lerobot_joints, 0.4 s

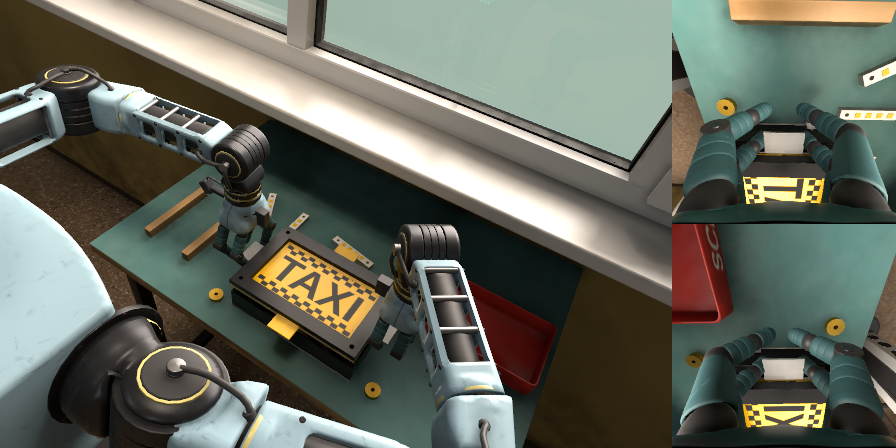R joints 72 78 -74 116 -94 90 38, 413 -336 61, 0 0 -100, -100 -1 0, 12, tips 19 -16 129, 19 12 127, -19 23 130, -19 -23 131. L joints 84 14 -88 97 -95 91 84, 410 -22 60, 0 0 -100, 100 2 0, 24, tips 19 20 131, 19 -20 131, -19 -24 133, -19 24 132. Torso joints 575. Base. Camera -11 -420 731, 62 32 -72, 55 -83 10
{"right_j1.pos": 72.4, "right_j2.pos": 77.9, "right_j3.pos": -74.5, "right_j4.pos": 116.4, "right_j5.pos": -94.3, "right_j6.pos": 90.2, "right_j7.pos": 37.5, "right_grip.pos": 11, "right_thumb_x.pos": 18.7, "right_thumb_y.pos": -16.0, "right_thumb_z.pos": 128.6, "right_index_x.pos": 18.6, "right_index_y.pos": 12.0, "right_index_z.pos": 127.4, "right_middle_x.pos": -18.6, "right_middle_y.pos": 22.7, "right_middle_z.pos": 130.4, "right_ring_x.pos": -18.6, "right_ring_y.pos": -22.9, "right_ring_z.pos": 130.7, "left_j1.pos": 84.4, "left_j2.pos": 14.5, "left_j3.pos": -87.9, "left_j4.pos": 97.4, "left_j5.pos": -95.3, "left_j6.pos": 91.3, "left_j7.pos": 83.7, "left_grip.pos": 22, "left_thumb_x.pos": 18.8, "left_thumb_y.pos": 20.4, "left_thumb_z.pos": 130.8, "left_index_x.pos": 18.6, "left_index_y.pos": -20.3, "left_index_z.pos": 130.8, "left_middle_x.pos": -18.6, "left_middle_y.pos": -24.4, "left_middle_z.pos": 132.5, "left_ring_x.pos": -18.6, "left_ring_y.pos": 24.5, "left_ring_z.pos": 132.4, "t1.pos": 574.7, "forward.pos": 0.0, "left.pos": 0.0, "turn_left.pos": 0.0}

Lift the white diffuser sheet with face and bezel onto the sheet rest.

{"right_j1.pos": 73.9, "right_j2.pos": 77.9, "right_j3.pos": -73.0, "right_j4.pos": 116.4, "right_j5.pos": -92.7, "right_j6.pos": 92.7, "right_j7.pos": 37.5, "right_grip.pos": 10, "right_thumb_x.pos": 18.7, "right_thumb_y.pos": -16.4, "right_thumb_z.pos": 128.8, "right_index_x.pos": 18.6, "right_index_y.pos": 12.2, "right_index_z.pos": 127.6, "right_middle_x.pos": -18.6, "right_middle_y.pos": 10.7, "right_middle_z.pos": 127.0, "right_ring_x.pos": -18.6, "right_ring_y.pos": -11.5, "right_ring_z.pos": 127.5, "left_j1.pos": 85.9, "left_j2.pos": 14.5, "left_j3.pos": -86.4, "left_j4.pos": 97.5, "left_j5.pos": -93.6, "left_j6.pos": 93.0, "left_j7.pos": 83.8, "left_grip.pos": 22, "left_thumb_x.pos": 18.8, "left_thumb_y.pos": 20.6, "left_thumb_z.pos": 130.8, "left_index_x.pos": 18.6, "left_index_y.pos": -20.7, "left_index_z.pos": 130.9, "left_middle_x.pos": -18.6, "left_middle_y.pos": -15.7, "left_middle_z.pos": 130.1, "left_ring_x.pos": -18.6, "left_ring_y.pos": 15.7, "left_ring_z.pos": 129.7, "t1.pos": 574.8, "forward.pos": 0.0, "left.pos": -0.1, "turn_left.pos": 0.0}
